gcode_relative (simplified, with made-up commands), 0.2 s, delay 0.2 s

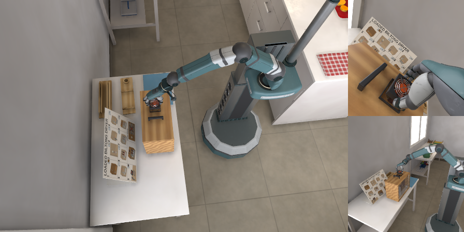R 113 -701 1093, 6 -2 -100, -4 -100 1, 55, tips 15 12 124, 21 81 126, 4 82 126. Base. Camera 781 -690 2426, -39 6 -92, 13 99 1

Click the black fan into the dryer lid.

G91 G1 X-0.4 Y0.7 Z-10.2 A-0.4 B-0.3 C0.0 S39.6
